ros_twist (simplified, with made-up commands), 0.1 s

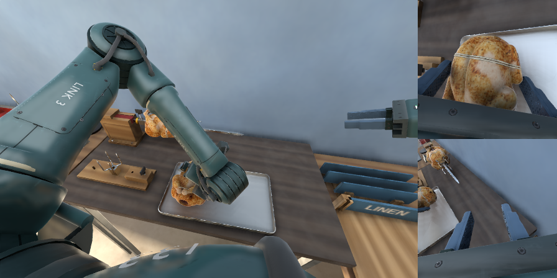R 581 -217 224, 30 83 -46, 94 -34 0, 45. L 363 159 59, 41 50 -76, 3 -84 -54, 109. Base. Camera 108 29 477, 70 25 -67, 34 -94 0

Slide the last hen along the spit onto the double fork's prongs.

right_twist: {linear: {x: 0.000, y: 0.000, z: 0.000}, angular: {x: 0.00, y: 0.00, z: 0.00}}
right_gripper: {position: 0.045}
left_twist: {linear: {x: 0.000, y: 0.000, z: 0.000}, angular: {x: 0.00, y: 0.00, z: 0.00}}
left_gripper: {position: 0.108}
cmd_vel: {linear: {x: 0.000, y: 0.000}, angular: {z: 0.00}}
